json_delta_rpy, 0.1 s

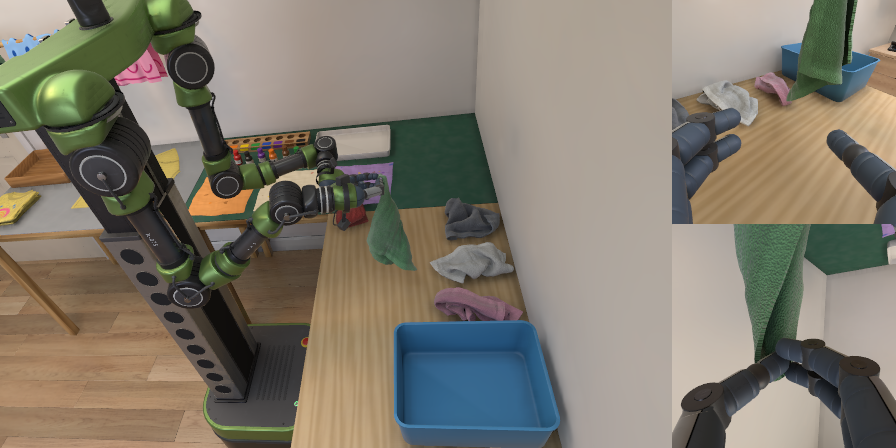R 557 -40 411, 57 76 -32, -82 57 -12, 0, tips 0 -5 143, 12 3 144, -12 7 145. L 464 157 197, 68 -68 -26, -71 -71 0, 69, tips 0 43 145, 12 -42 146, -12 -42 146. Base. Camera 651 -893 1062, -18 73 -66, 98 9 -17

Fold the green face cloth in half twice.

{"right": {"position": {"x": 0.0, "y": 1.1, "z": -0.1}, "rotation": {"roll": -1.7, "pitch": -1.0, "yaw": 1.0}, "thumb": {"thumb_x": 0.0, "thumb_y": 1.5, "thumb_z": 0.0}}, "left": {"grip": 0.55}}
